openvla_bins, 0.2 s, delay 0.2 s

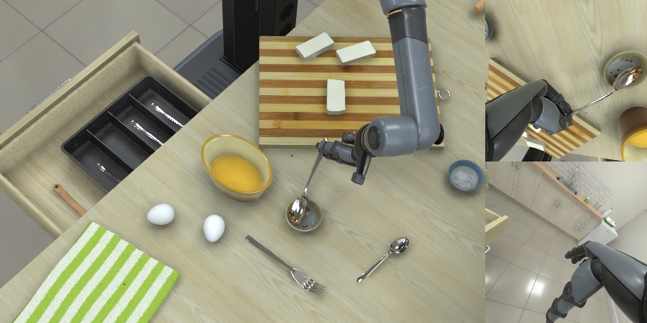R -599 -491 1731, 0 51 86, -81 50 -29, 96, tips 17 -13 122, 29 106 123, 6 107 125, -18 107 121. L 169 -27 1604, -78 -15 61, -54 -31 -78, 0, tips 16 -40 123, 24 -52 124, 6 -52 123, -14 -43 56. Camera 1576, 0 -50 -86

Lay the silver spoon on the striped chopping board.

128 128 128 128 128 128 255 128 128 128 128 128 128 128 128 128 128 128 128 122 125 129 125 104 124 0 128 128 128 128 128 128 128 128 128 128 128 128
